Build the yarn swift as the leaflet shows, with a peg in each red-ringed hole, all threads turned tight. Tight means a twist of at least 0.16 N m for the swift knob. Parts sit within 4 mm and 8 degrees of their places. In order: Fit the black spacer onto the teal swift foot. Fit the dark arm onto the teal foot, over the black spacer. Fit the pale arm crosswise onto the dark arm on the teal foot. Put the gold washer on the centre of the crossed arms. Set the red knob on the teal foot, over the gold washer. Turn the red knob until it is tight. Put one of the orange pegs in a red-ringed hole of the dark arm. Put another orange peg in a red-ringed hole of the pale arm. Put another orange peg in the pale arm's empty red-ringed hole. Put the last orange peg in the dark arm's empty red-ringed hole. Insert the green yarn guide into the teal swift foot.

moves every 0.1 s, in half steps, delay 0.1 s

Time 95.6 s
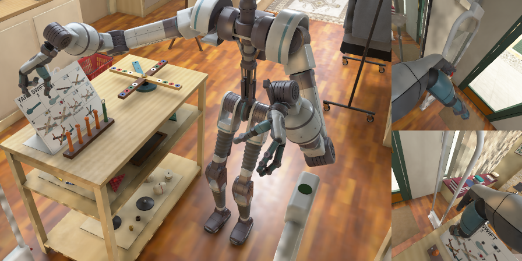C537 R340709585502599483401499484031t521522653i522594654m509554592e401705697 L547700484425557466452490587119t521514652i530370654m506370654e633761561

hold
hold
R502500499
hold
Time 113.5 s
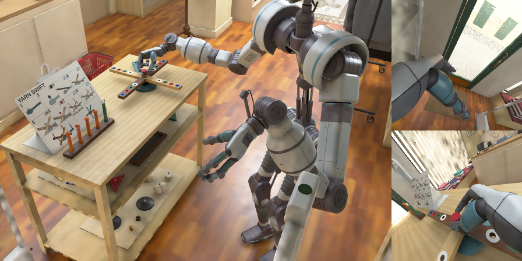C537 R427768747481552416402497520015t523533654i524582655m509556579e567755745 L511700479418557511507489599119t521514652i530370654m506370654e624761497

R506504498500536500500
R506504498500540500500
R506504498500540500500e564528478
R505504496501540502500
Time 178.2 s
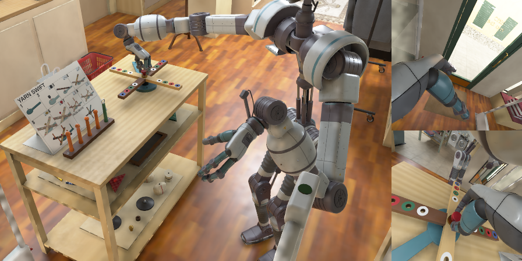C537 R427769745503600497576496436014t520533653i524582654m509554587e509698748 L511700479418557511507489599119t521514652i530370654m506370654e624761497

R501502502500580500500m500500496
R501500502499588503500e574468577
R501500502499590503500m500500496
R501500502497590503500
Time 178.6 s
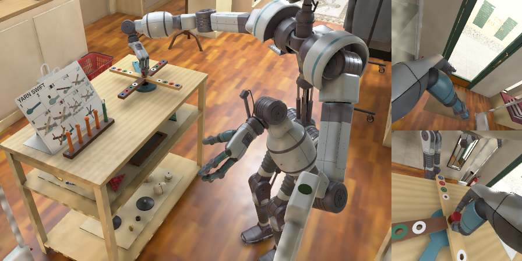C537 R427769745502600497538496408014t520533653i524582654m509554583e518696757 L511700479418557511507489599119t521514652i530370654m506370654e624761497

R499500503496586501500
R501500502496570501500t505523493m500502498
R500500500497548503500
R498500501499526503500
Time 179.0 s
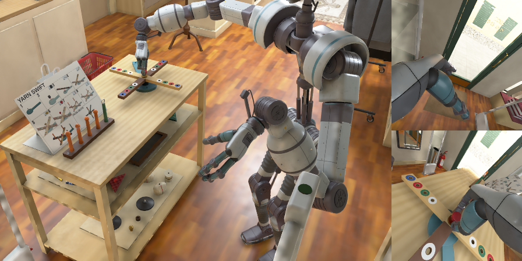C537 R428769745500600496478496403015t520533653i524582654m509555579e534678772 L511700479418557511507489599119t521514652i530370654m506370654e624761497

hold
hold
hold
hold
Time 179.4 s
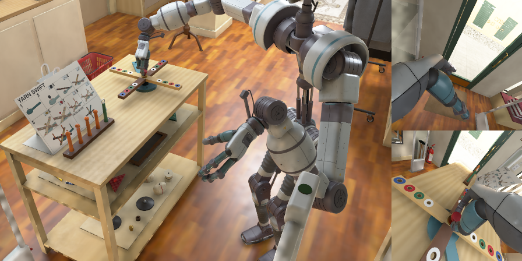C537 R427769745499600495471495404015t521533653i524582654m509556579e534676772 L511700479418557511507490599119t521514652i530370654m506370654e623761497

R500500500500498500500t503515496i502485496
R500500500500494500500t500504499i500496499
R500500500500488500500t500499500i500501500
R500500500500480500500
R500502500500462500500t500499500
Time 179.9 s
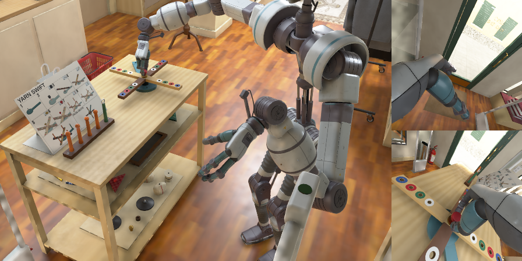C537 R427769745499600495475495403017t521532653i523584654m509556579e534677772 L511700479418557511506490599119t521514652i530370654m506370654e623761497

R498502501500442500500i500500499
R497502499499428498500t500496500i500503500
R497502499501420497500i500503500
R499502498503412497500i500503500
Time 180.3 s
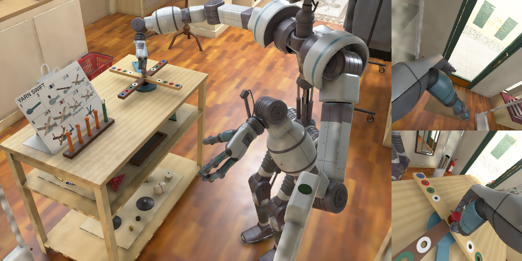C537 R427769745500600494511494401020t521530653i523586654m509556579e526691765 L511700479418557511506490599119t521514652i530370654m506370654e624761497

R500500496504406499500t500498500i499501500m500499505e416532419
R500498494504414499500m500500507
R499496496503434497500i499500500m500500507
R500500500503458497500m499500507
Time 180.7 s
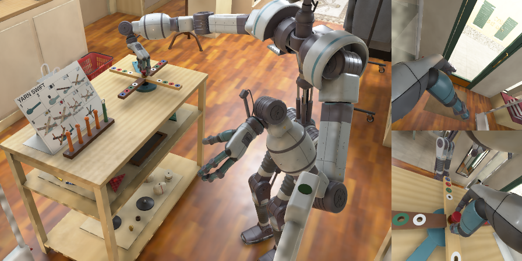C537 R427769745501600495566495425024t521527653i523589654m509555583e512699750 L510700479418557511506490599119t521514652i530370654m506370654e624761497

Rm499499506
R501500502502494499500i500501500m500500503
Rm500500503
hold
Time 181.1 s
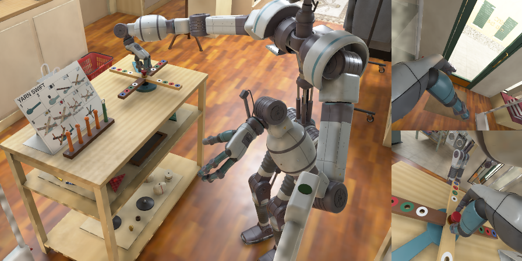C537 R427769745503600496579495439025t521527653i522589654m509555590e508700746 L511700479418557511506490599119t521514652i530370654m506370654e624761497

Rt500503500i500498500m500500502
Rt500504500i500494500
Ri501491500m500500501
Rt500503500i500496500
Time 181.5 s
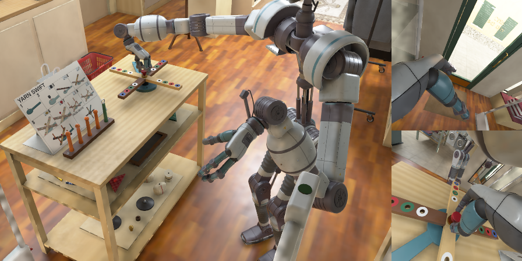C537 R427769745504600497579495439020t521530653i523586654m509555592e508700746 L511700479418557511506490599119t521514652i530370654m506370654e624761497

Rt500503500i500501500
Rt500499500i500499500
Rt501508499i502490498m500500498
Rt502517496i503480495m500499496
Rt502524493i504475492
Rm500500496
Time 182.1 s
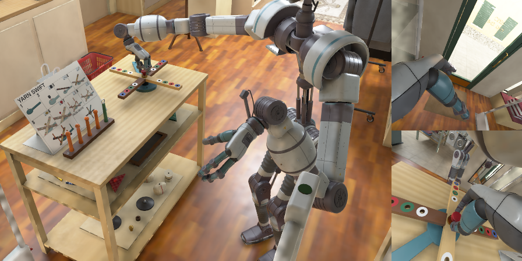C537 R427769745504600497579495439015t522533653i523582654m509554590e508700746 L511700479418557511506489599119t521514652i530370654m506370654e624761497

R500500500500508500500t502524493i503475492m500500496
R500500500500526500500m500500496
R501500502500548500500i504475492m500500496
R501502502500566500500m500500496e547488551
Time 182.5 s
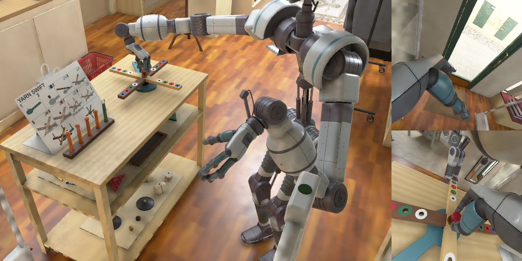C537 R427769745503600497571495430015t521533653i523582654m509554585e509700747 L511700479418557511507489599119t521514652i530370654m506370654e624761497

R501500502501578502500
R501500502499582503500m500500496
R499500503497582503500
R499500503497582503500e571424569
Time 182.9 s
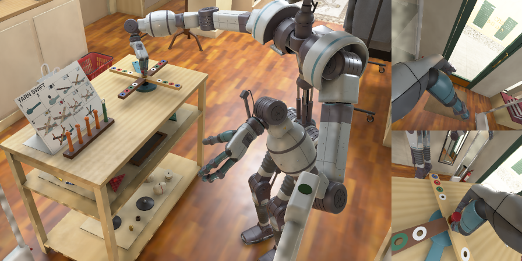C537 R427769745501600496519496402015t520533653i523582654m509554580e524693763 L511700479418557511507489599119t521514652i530370654m506370654e623761496

R501500502499576503500t504524493m500502499
R501500502499564503500
R501502502496546501500
hold
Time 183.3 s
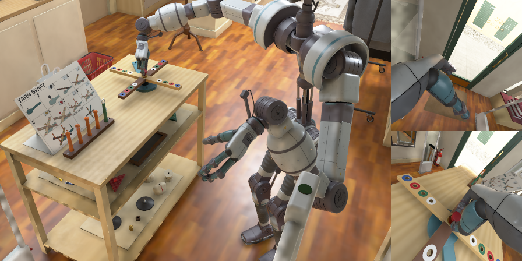C537 R427769745500600496477496403016t521533653i523582654m509556579e532680771 L511700479418557511507489599119t521514652i530370654m506370654e624761497

R500500500499508503500
hold
hold
hold
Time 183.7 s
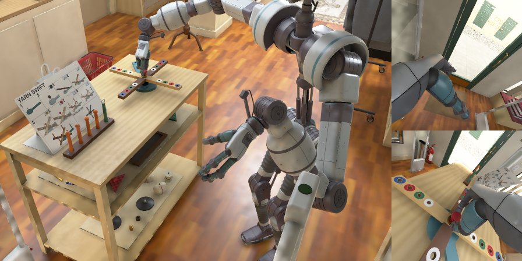C537 R427769745499600496471495404016t521533653i523582654m509556579e535675772 L511700479418557511506490599119t521514652i530370654m506370654e624761497

R500500500500498500500t502515496i502485496
R500500500500494500500t500502500i500497500
R498500501500488500500t500499500i500501500
R499502503500480500500
R498502501499462498500t500499500
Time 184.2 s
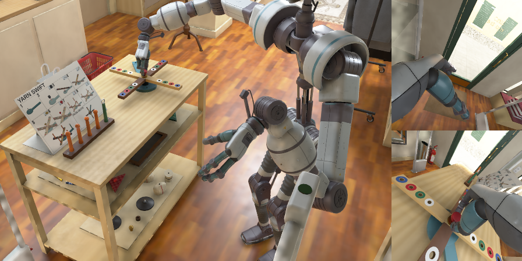C537 R427769745499600495477495403018t521531653i523584655m509556579e533679771 L511700479418557511507490599119t521514652i530370654m506370654e624761497

R499502498499444498500i500500499
R499502498501428497500t500496500i500502500
R497502499502422499500t500496500i500503500
R497500499502416499500i500503500
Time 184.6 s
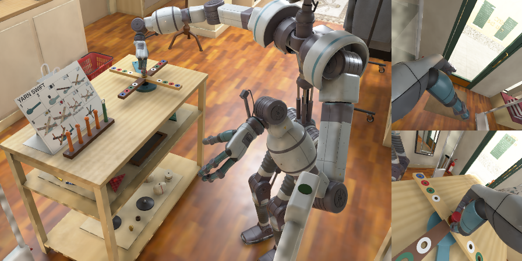C537 R427769745500600494518495402022t521529653i522586654m509556579e523695761 L511700479418557511506490599119t521514652i530370654m506370654e624761497

R499500498503408497500t500499500i500501500
R500498496503412497500m500499505
R498498494503432497500m500498509
R499498498504456499500i499501500m500498509
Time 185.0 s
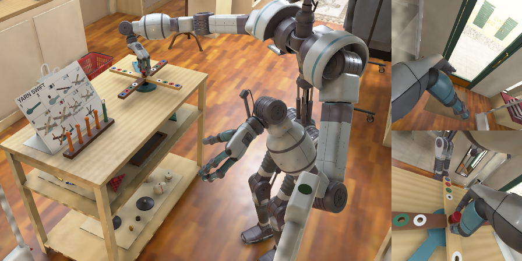C537 R427770745502600495565495424024t521527653i522588654m509556580e511700750 L511700479419557511506490599119t521514652i530370654m506370654e624761497

R500500500504478499500m500500507
Rm500499504
R501500502m500500503
Rm500500503
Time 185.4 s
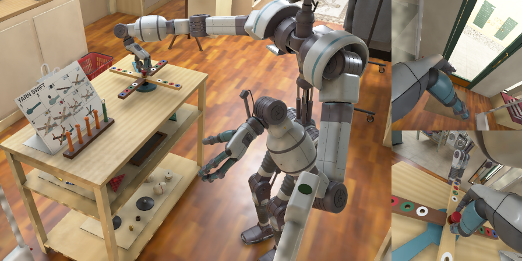C537 R427769745504600497579495439024t521527653i522589654m509554591e508700746 L511700479418557511506490599119t521514652i530370654m506370654e624761497

Rt500503500i500498500
Rt500505500i500496500
hold
Rt500504500i500496500
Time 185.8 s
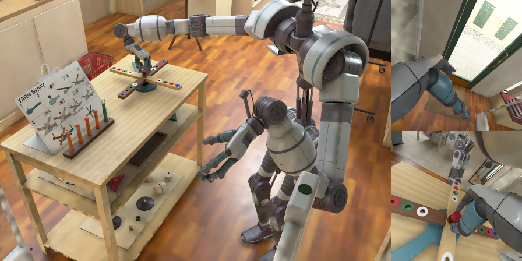C537 R427769745504600497579495439019t521530653i522587655m509554593e508700746 L511700479418557511506490599119t521514652i530370654m506370654e624761497

Rt500499500i500496500
Ri500496500
Rt501508499i501493499m500500499
R500500500t502518496i503484496m500500496
Rt503526493i504476492
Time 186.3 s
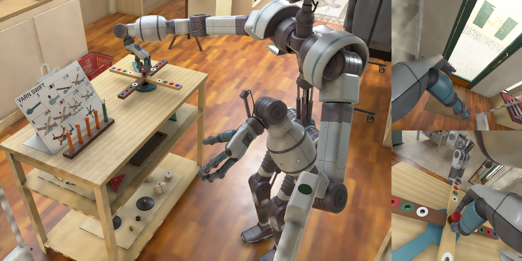C537 R427769745504600497579495439016t521532653i523583655m509554591e508700746 L511700479418557511506490599119t521514652i530370654m506370654e624761497

Rm500500496
R500500500500508500500t502526493i503475492m500500496
R500500500500524500500m500500496
R500500500498546501500m500500496e527492531
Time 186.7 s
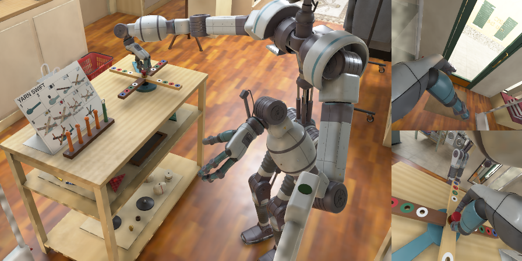C537 R427769745503600497575496433015t521533653i523582654m509554586e509700747 L511700479418557511507489599119t521514652i530370654m506370654e624761497

R501502502498568501500t503525493i504476493m500500496
R501500502498582501500t503524493i504477493m500500496
R501500502499588503500t503522494i504478494m500500496e577456580
R501500502499588503500t502521494i503479494m500501497
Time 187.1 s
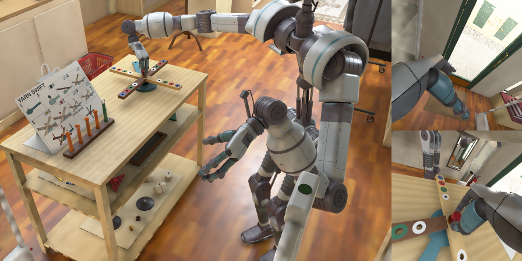C537 R427769745502600497531496405015t521533653i524583655m509554581e520696759 L511700479418557511507489599119t521514652i530370654m506370654e624761497

R503500501499588503500e579408577
R501502502496580501500t502519495i502480494m500501499
R500500500497566503500t503519495m500501499
R500500500497546503500i503481495
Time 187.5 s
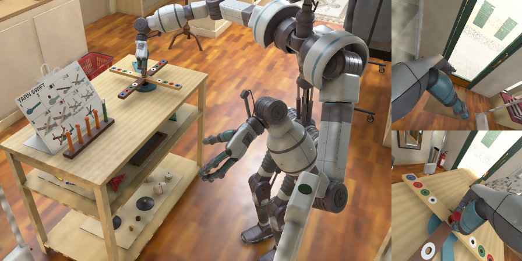C537 R427769745500600496477496403016t521533653i523583655m509556579e533679771 L511700479418557511507489599119t521514652i530370654m506370654e624761497

R500502500499524503500
hold
hold
hold
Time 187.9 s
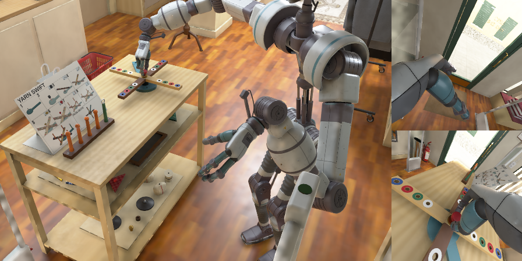C537 R427769745499600496466495406016t521533653i523583655m509556579e535673773 L511700479418557511507490599119t521514652i530370654m506370654e624761497

R500500500500498500500t501511497i501489497
R500500500500494500500t500502500i500498500
R500502500500490500500t500499500i500501500
R498502501500480500500
R498502501500462500500t500499500
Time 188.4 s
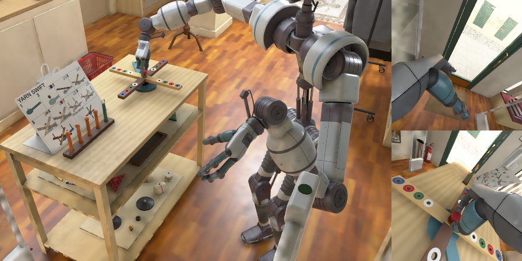C537 R427769745499600496470495405018t521532653i523585655m509556579e535675772 L511700479418557511506490599119t521514652i530370654m506370654e624761497

R498502501499442498500i500501500
R497502499499430498500t500496500i500503500
R499502498501424497500t500495500i499505500m500499506
R499500498504422499500t500496500i499503500m500500507
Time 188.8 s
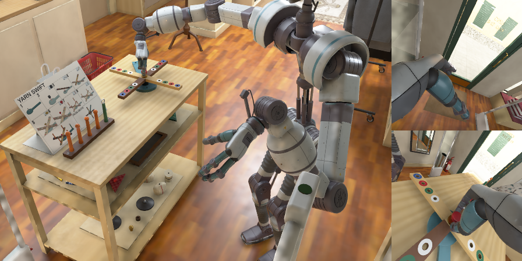C537 R427770745500600494505494400020t521530653i523587655m509556579e527689766 L511700479418557511506490599119t521514652i530370654m506370654e624761497

R499498496504422499500m500500507
R499498496503422497500m500500507
R499498496501424497500m500499506
R499500498501434497500m500500503
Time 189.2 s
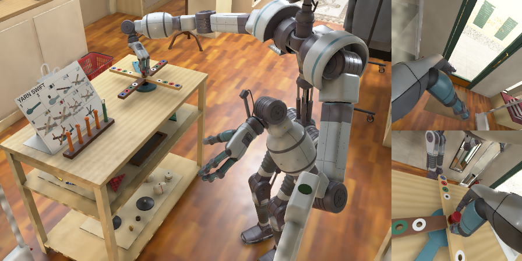C537 R427769745502600495562495421025t521526653i522590655m509555589e511700750 L511700479418557511506490599119t521514652i530370654m506370654e624761497

R500500500504448499500m500500502e469490473
R500500500504470499500m500500502
hold
hold
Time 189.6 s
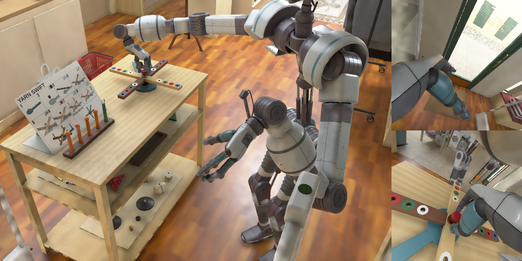C537 R427770745503600497582495443025t521526653i522590655m509555591e507698746 L510700479419557511506489599119t521514652i530370654m506370654e623761497

hold
hold
hold
Rt501504500i501495500
Rt501505500i501494500
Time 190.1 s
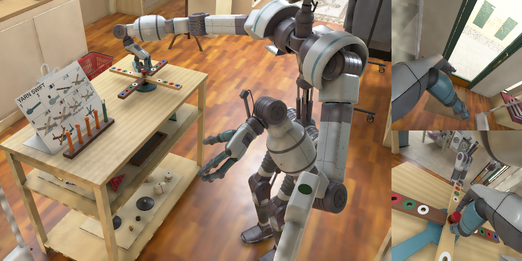C537 R427770745504600497582495443025t521526653i522590655m509555592e507698746 L511700479418557511506490599119t521514652i530370654m506370654e623761497

Rt501505500i501494500
Rt500504500i500494500
Rt499500500i500498500
Rt500509498i501489497m500500499
Rt501518495i503481494m500499496
Rt502523494i504477493
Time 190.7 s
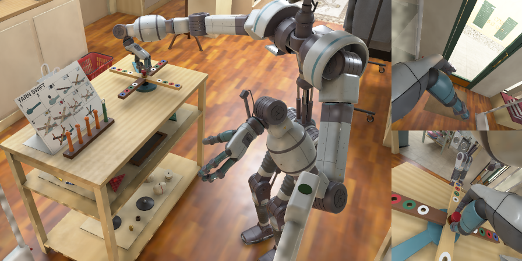C537 R427769745504600497582495443016t521532653i523583655m509555592e507699746 L511700479418557511506490599119t521514652i530370654m506370654e623761497

R500500500500510500500i504477493m500500496
R500500500500526500500t503523493i504476492m500500496
R501500502500548500500m500500496
R501500502501570502500t503522494i503477493m500500496
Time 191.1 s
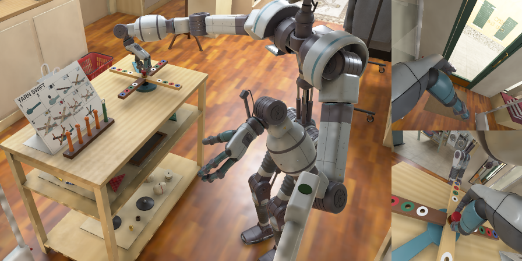C537 R427770745504600497578495437015t521533653i524582655m509554587e508699747 L511700479418557511507489599119t521514652i530370654m506370654e623761497

R501500502499584503500e564478568
R501500504499588503500m500500496
R501500504496590501500
R501500502496590501500t503521494i504478493m500501497
